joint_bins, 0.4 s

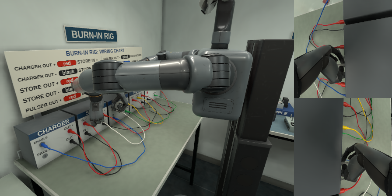R joints 77 50 -84 81 -86 75 4, 577 -89 95, 43 41 -80, -62 -51 -59, 0, tips 14 38 106, 25 57 108, 6 45 63, -14 43 56. L joints 82 40 -89 66 -80 74 -29, 612 44 95, 19 -58 -79, 30 -73 61, 0, tips 14 -38 106, 25 -57 108, 6 -45 63, -14 -43 57. Torso joints 672. Base. Camera 130 707 495, 27 -90 -33, -96 -29 0

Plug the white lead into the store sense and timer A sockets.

114 140 138 135 135 107 118 0 128 128 128 128 128 128 128 128 128 128 128 128 140 114 117 120 115 138 141 0 127 127 127 129 128 129 128 128 128 128 128 128 128 128 128 128
